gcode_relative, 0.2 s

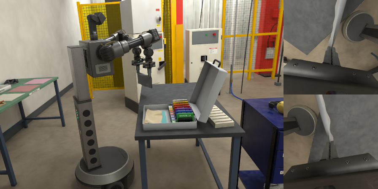R 510 -62 212, 0 0 -100, 100 9 0, 2. L 491 143 211, 0 0 -100, -100 -9 0, 2. Base. Camera -413 -1791 662, 41 86 -31, 89 -45 -6

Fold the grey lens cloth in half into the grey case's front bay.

T1 G91 G1 X-0.2 Y-0.4 Z-0.1 A0.0 B0.0 C0.0 S1.1
T2 G91 G1 X0.0 Y0.0 Z0.0 A0.0 B0.0 C0.0 S1.5
M100 (base) 10.7 -0.6 -7.3
